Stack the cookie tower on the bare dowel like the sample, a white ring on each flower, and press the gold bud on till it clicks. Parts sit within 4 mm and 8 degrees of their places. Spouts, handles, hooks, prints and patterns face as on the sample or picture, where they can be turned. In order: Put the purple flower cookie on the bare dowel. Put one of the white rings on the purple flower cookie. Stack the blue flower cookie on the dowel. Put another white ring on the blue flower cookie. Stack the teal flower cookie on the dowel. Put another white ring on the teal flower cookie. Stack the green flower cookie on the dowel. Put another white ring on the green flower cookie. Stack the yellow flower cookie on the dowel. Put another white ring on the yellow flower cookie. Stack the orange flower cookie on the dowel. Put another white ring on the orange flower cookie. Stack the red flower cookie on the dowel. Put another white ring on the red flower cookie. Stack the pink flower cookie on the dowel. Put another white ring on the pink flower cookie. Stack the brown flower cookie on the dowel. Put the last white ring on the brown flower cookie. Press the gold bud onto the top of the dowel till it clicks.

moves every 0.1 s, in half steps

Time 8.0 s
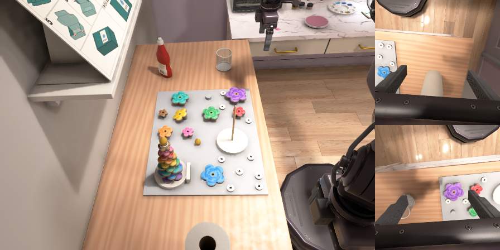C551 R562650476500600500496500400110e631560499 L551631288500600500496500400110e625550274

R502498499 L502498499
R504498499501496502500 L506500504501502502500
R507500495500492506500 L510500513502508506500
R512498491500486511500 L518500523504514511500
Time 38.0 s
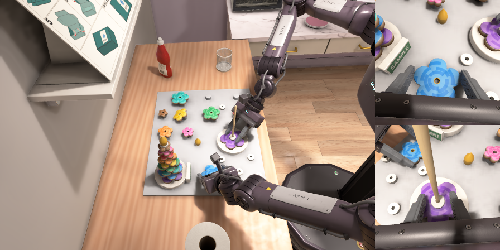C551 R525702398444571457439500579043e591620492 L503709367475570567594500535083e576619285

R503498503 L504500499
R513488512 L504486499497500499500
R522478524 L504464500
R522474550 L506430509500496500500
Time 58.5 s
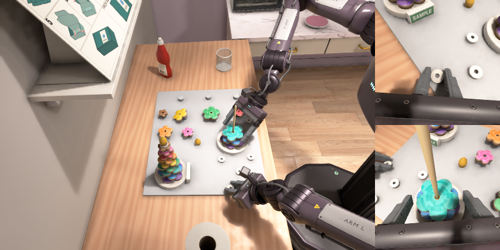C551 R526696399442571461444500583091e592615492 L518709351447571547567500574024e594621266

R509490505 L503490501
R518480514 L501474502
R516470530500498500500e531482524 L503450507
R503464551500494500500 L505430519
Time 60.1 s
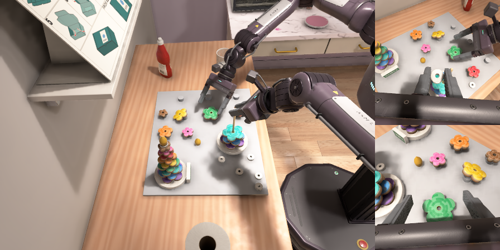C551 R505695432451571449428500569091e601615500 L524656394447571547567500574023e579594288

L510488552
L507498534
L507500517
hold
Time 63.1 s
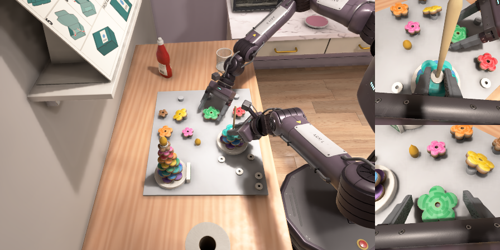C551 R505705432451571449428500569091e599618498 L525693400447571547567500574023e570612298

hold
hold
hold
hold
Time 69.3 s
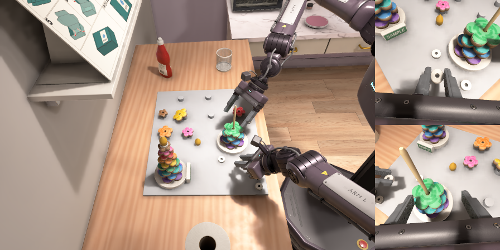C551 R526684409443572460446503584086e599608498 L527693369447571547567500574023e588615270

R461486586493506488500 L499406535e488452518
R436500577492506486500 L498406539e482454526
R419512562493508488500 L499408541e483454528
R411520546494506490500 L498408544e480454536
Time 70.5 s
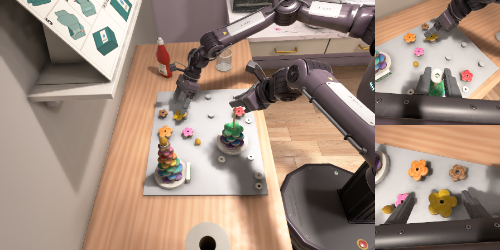C551 R471697435456579457460526588086e578618474 L524655401448571547567500574022e576592295

R474506506499502498500
R491500504 L504498499
hold
R502498499500502500500
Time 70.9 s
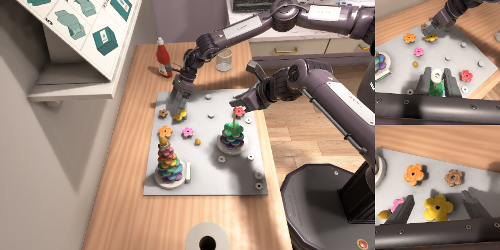C551 R469697436456579457461527588086e575620469 L525655401448571547567500574022e576592296

hold
hold
hold
hold
R506496498
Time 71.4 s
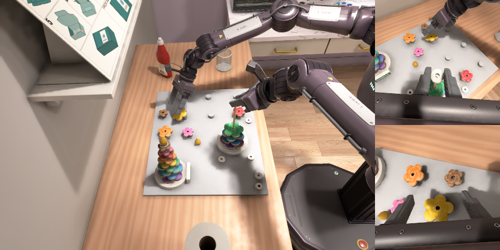C551 R469698436456579457461527588086e575620469 L525655401448571547567500574022e576592296

L503498497
hold
hold
R504498500
hold
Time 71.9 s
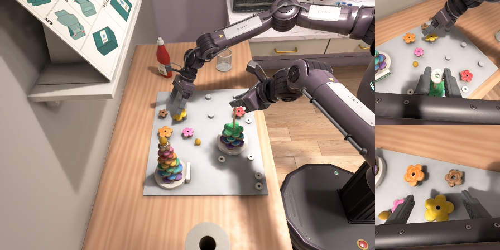C551 R469697436456579457461527588086e575620469 L525655400448571547567500574022e576592296

R506504498501498502496 L501504497
R511516496 L501512497
R516526498 L501522497
R518530497 L502530499
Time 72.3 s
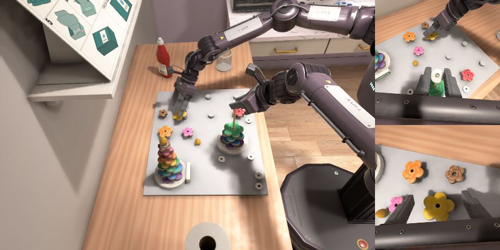C551 R471701435456579457460526588086e576621470 L525658400448571547567500574022e575594295

R517528495 L502544499
R516522496 L502564499
R510512498 L502576499e486534508
L502580499
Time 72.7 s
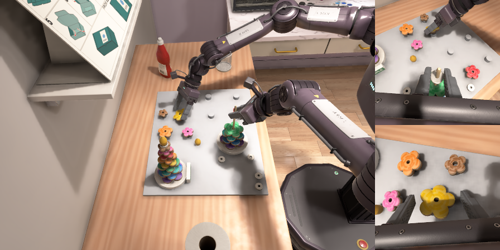C551 R473706435456579457460526588082e577623472 L524672400448571547567500574022e573600296

R504498499 L504572499
L503560497
L501544497
R504498499 L502528499
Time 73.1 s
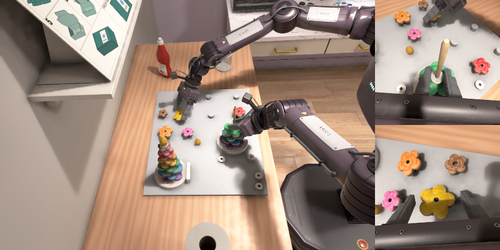C551 R473706435456579457460526588082e577623472 L524686400448571547567500574022e571607297

L502514499
hold
hold
hold
hold
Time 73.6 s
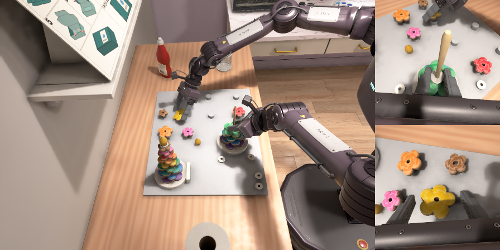C551 R473706435456579457460526588082e577623472 L524687400447570548567500574022e570608298

hold
R500500500
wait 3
L502498499500500500500
hold
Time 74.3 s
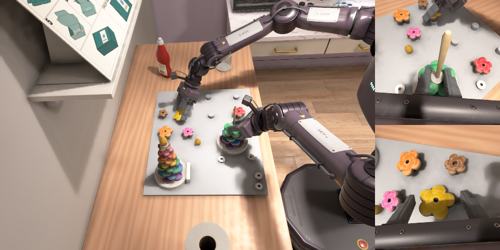C551 R473707435456579457460526588082e577624472 L524687400447570548567500574022e570608297

hold
hold
R504496499500500500477 L502498499500500500522
hold
hold
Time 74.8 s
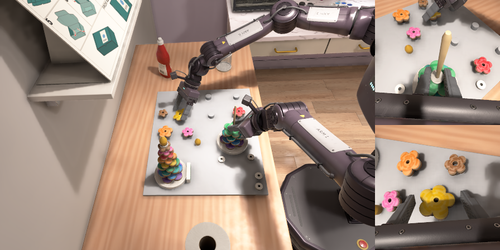C551 R473706435456579457460526588081e577624472 L524687400447571547567500574022e570608298

hold
hold
hold
R504498499500500500495
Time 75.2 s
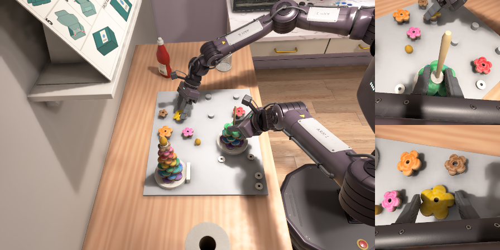C551 R473706435456579457460526588062e577624472 L524687400447571547567500574034e570608298

hold
hold
hold
R502492499 L507498495
R498474501 L514492486
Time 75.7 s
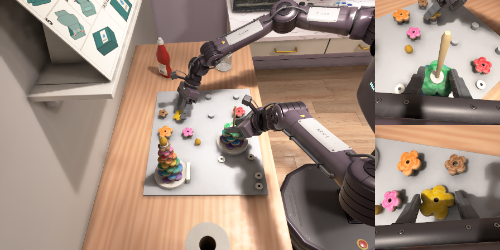C551 R473706435456579456460527588061e577623472 L525687400447571548567500574044e570608297

R502448495501500502500 L524490473
R521424483502502506500 L537494462
R540414469503504512500 L544508453
R557418458504506516500 L543534446
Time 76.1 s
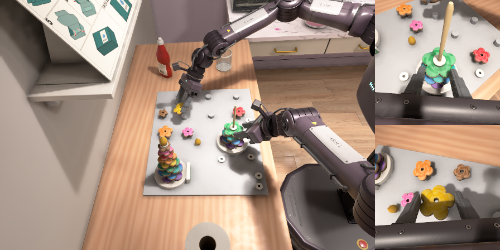C551 R476692432452577458461523589061e582615480 L532687393447571547567500574044e574608289

R566426455506508515500 L538552449
R569430451506508515500 L531552458
R568430450504506516500 L524540467
R569430451504506516500 L518526476e509508486
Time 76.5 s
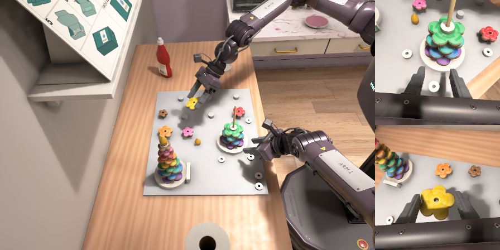C551 R491676422440572465464515592061e592608491 L539697383447571548567500574044e579614281

R570430453504506516500e523470515 L511514485e505500496
R570428453504506516500 Le501504497
R571434451506508515500
R576446447506508515500 L502500499
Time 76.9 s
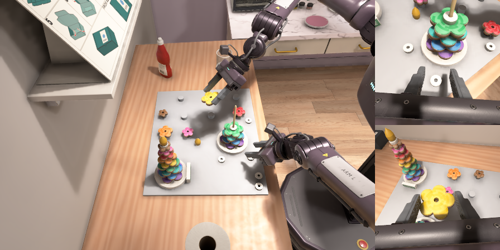C551 R507660412429565471468507594061e597601494 L540699382447571547567500574044e580614279

R576460447506506515500
R569478451505506513500
R557492460504506511500
R540500471503504507500
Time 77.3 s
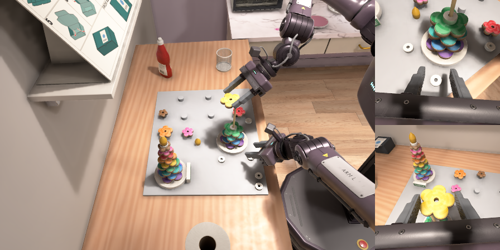C551 R522655402422558477472501596061e594597489 L540699381447571547567500574044e580614279

R523502482501502504500e486488482
R510500494
hold
hold
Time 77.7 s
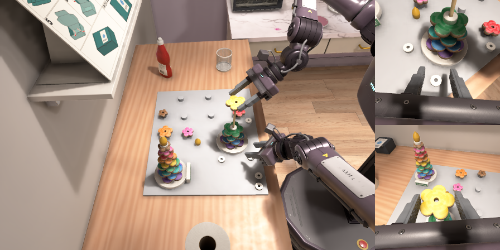C551 R524655400421557478473500596061e592595487 L540699382447571548567500574044e580614279

hold
hold
hold
L501500502
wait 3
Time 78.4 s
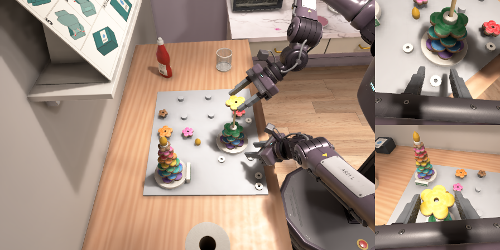C551 R524655400421557478473500596061e592595487 L540699382447571547567500574044e580615280

R502508499 L502512499
R502522499 L502526499
R503536501 L499532498
R503548501 L499532498
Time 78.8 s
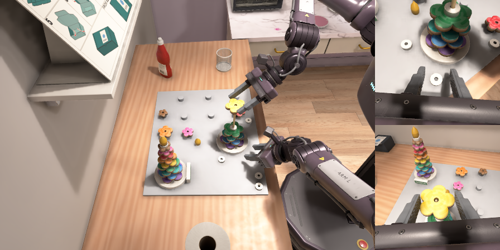C551 R524660400421557478473500596061e591598487 L540704382447571547567500574044e579617280

R502570499 L502528499
R502584499e487540499 L502522499
R503580501e488534498
R504566500e488530496
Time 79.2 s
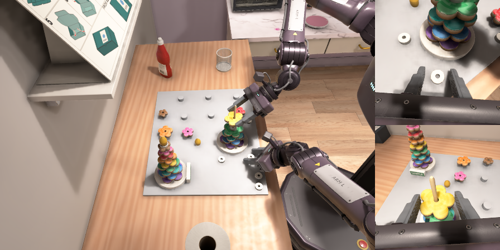C551 R524677400421557478473500596061e588605487 L540709381448571547567500574044e579620281

R504546500e492520497
R502528499 L503500501
R502512499
hold
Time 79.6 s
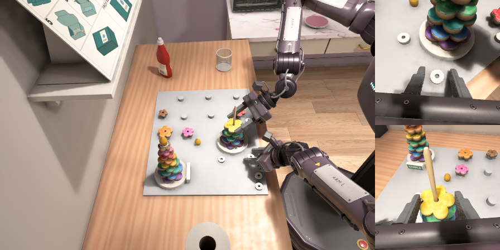C551 R524685400421557478473500596061e587609486 L540709382447571547567500574044e578620281

hold
L502498499
R503498501500500500517 L502498499500502500476
hold
hold
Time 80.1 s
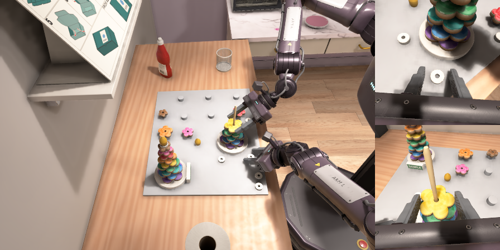C551 R524685400421557478473500596061e587609486 L540709382448571548568500574044e579620281

hold
hold
hold
R504496499
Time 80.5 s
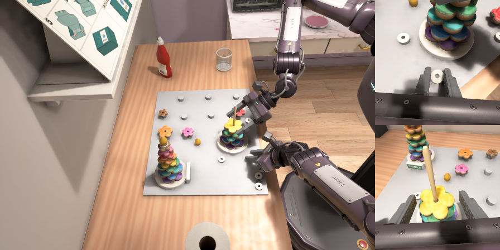C551 R524685400421557478473500596078e587609486 L540709382448571548568500574023e579620281

R513488501
R522476506 L502496499500500500497
R512456508 L502482499500500500497
R490438506499500498500 L501464502
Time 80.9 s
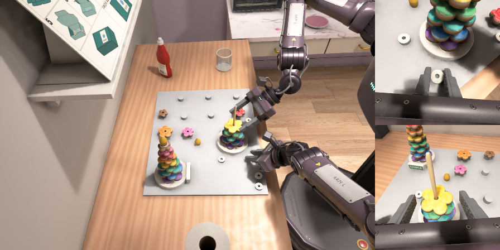C551 R527679401421557478473500596078e589607488 L540708382448571548568500574023e579619281

R458434502500498496500 L500440504
R433436498502498495500e493466483 L496420506e504454499
R423440496502500495500e488468475 L492410512e500446504
R419442497502500495500e485476474 L490406517e500448511
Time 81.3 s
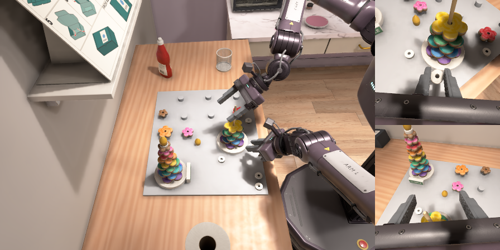C551 R514665401423560478472500596078e589600486 L538692383448570548568500574022e580610280

R415456501502498495500e483484472 L488406518
R410474505502498495500 L487406520
R408502512502498493500 L485406523
R412528517502498493500 L482408526
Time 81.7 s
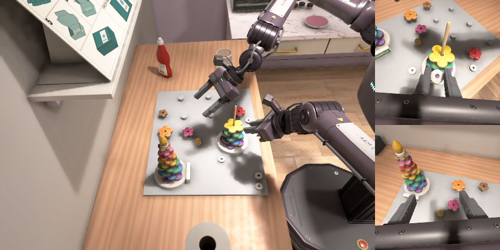C551 R493660401427564478471500596078e584599479 L535671387448571548568500574022e581599283

R420548521500498496500 L476416533
R429562521501498497500 L470428540e489460543
R436574523503500497500 L467454543
R442578523501500497500 L470478544
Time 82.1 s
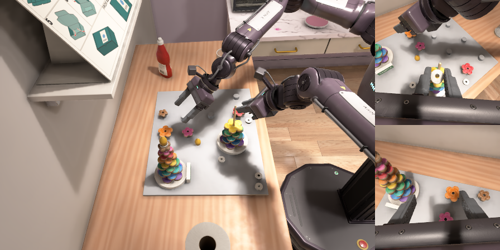C551 R476673406430567478470500595078e578606472 L528656396448571548568500574022e579591291

R445580524500498496500 L478494532
R447576523502498495500 L487500520
R455566518 L495500509
R465554514502500499500
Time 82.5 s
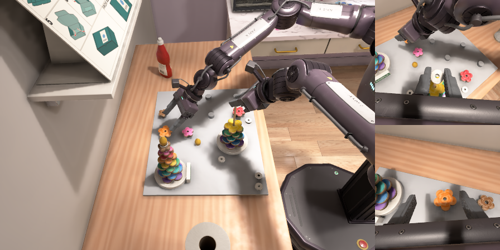C551 R464689410432570477469500595078e573616463 L524655401448571548568500574022e576591296

R477538511
R488522507500500500500
R497510503
R501502502500500500500
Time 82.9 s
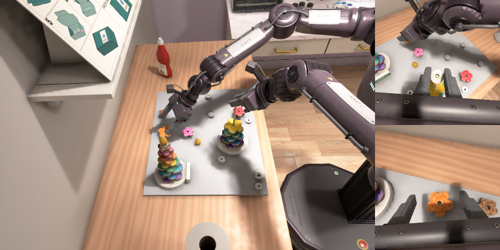C551 R460695412433570477468500595078e571620459 L524655401448571548568500574022e576591296

hold
hold
R502512499 L502508499
R503526501 L501520497
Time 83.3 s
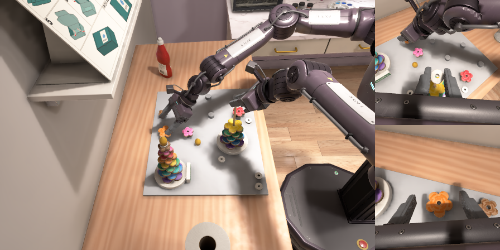C551 R460697412433571477468500595078e571621458 L524656401448571548568500574022e576591296

R503534501 L501532497
R502532499 L502544499
R504528499 L502564499
R504520500 L500580500
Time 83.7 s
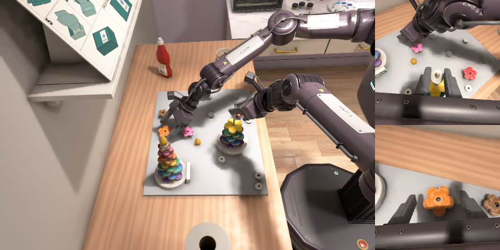C551 R460704412433571477468500595078e571626456 L524667400448571548568500574022e574597296

L501576502e485538510
R503500501 L502562499e488528513
L502542499
L502526499
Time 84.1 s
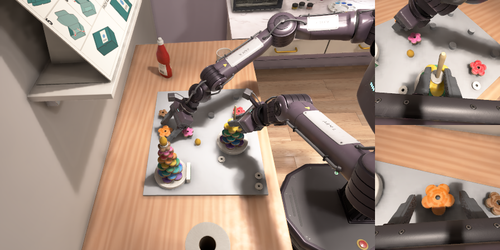C551 R460706412433571477468500595078e571627456 L524681400448571548568500574022e571603298

L502510499
hold
hold
R502498499500500500477 L502500499498500501521
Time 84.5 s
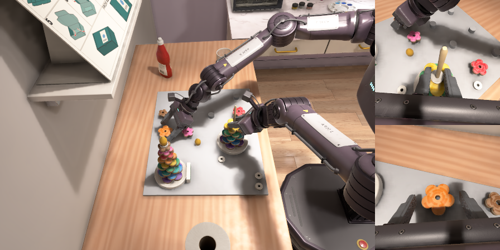C551 R460705412433571477468500595078e571627456 L524683400448571548568500574022e571604298

hold
hold
hold
L503498501
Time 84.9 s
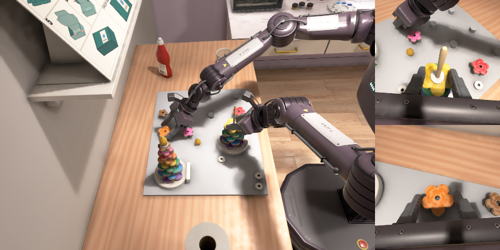C551 R459706412433571477468500595058e571627456 L524683400448571547568500574043e571604298

R504498500
R504494500500500500497 L504496499
R504480500 L513488489
R506460500e499474503 L525480475
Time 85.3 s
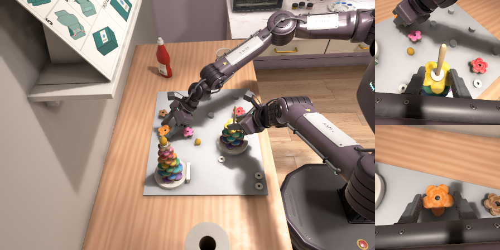C551 R460703412433571477468500595056e571626457 L526681399448571547568500574043e572603297

R520434496500494500500 L536488454502506499500
R537416490500484500500 L542504436500512500500
R557414486500474500500 L543526423500520500500
R571420483500468500500 L539546418500524500500
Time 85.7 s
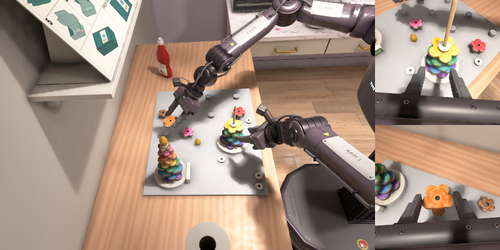C551 R469686410437571468455500589056e575613467 L535684384454571553575500566043e580605281

R575424483500468500500 L536556417500526500500
R575424483500468500500 L535554420500526500500
R575424483500472500500 L532548427500522500500e565544440
R577426483499474498500 L528540440500518500500e557544454
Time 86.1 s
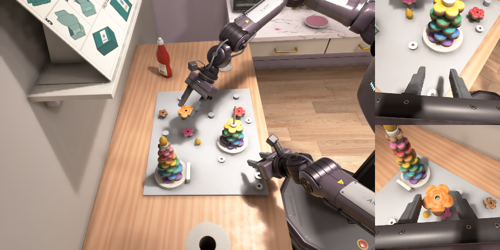C551 R485669407445570455437500578056e583603480 L542696368464571561586500551043e596614265

R581428483499472498500e537462533 L519530456500512500500e540530471
R581432483500468500500e538464530 L511516472500508500500
R574448486500466500500 L506508489
R568462486499464498500
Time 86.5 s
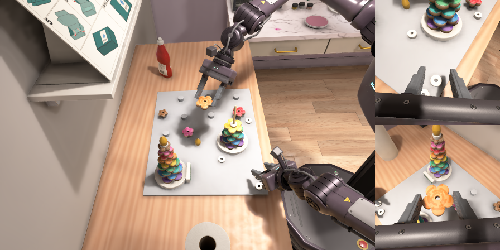C551 R502656403457570444420500560056e592596487 L544699362467571562588500547043e602618260

R578476484499464498500
R588490483500464500500
R586496483500470500500
R576502485500478500500
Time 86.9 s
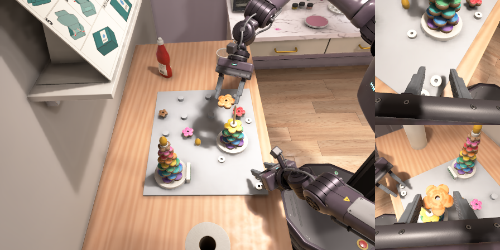C551 R520654400472571435408500540056e598596493 L544699362467571562588500547043e602618260

R555504491500486500500 L502498499
R533504496499490498500
R516502498
hold
